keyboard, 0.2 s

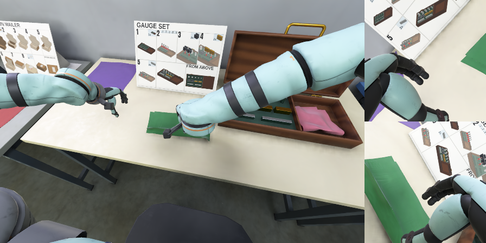R -9 423 311, -2 100 9, -24 -9 97, 60, tips 12 3 105, 18 76 105, 3 76 105. L -243 402 369, 0 100 0, -20 0 -98, 56, tips 13 -5 104, 18 -74 105, 3 -74 105. Base. Head 11 46. Camera 514, -2 80 60, 100 2 0

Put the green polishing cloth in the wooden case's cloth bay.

R> a1 f1 w7 q7 j1 x1
